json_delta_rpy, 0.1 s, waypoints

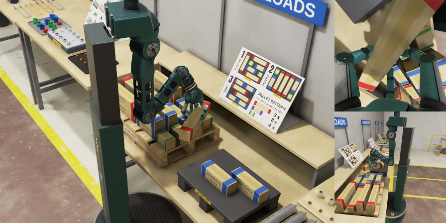R 325 29 273, -1 1 -100, -72 69 2, 64, tips 0 -51 153, 30 18 151, -31 18 151. Base. Camera -377 -1626 1520, 27 78 -56, 94 -33 -1

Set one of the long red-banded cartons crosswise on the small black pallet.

{"arm": {"position": {"x": -2.0, "y": -100.7, "z": -18.8}, "rotation": {"roll": -1.0, "pitch": -0.4, "yaw": -17.2}, "grip": 0.33, "thumb": {"thumb_x": 0.0, "thumb_y": 23.7, "thumb_z": -5.1}, "index": {"index_x": -11.0, "index_y": -11.0, "index_z": -4.0}, "middle": {"middle_x": 11.0, "middle_y": -11.0, "middle_z": -4.0}}}
